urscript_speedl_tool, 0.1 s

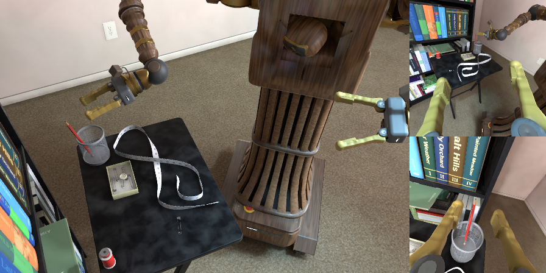R -315 612 699, -87 26 -43, -44 0 90, 50. L 298 499 529, -95 23 22, 12 -39 91, 100. Camera 1020, 0 72 69, 100 -1 0

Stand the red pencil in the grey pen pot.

speedl(in_tool([0.076, 0.003, -0.038, 0.00, 0.00, 0.00]), a=5) # right
rq_move(127) # right
speedl(in_tool([0.000, 0.000, 0.000, 0.00, 0.00, 0.00]), a=5) # left
rq_move(0) # left
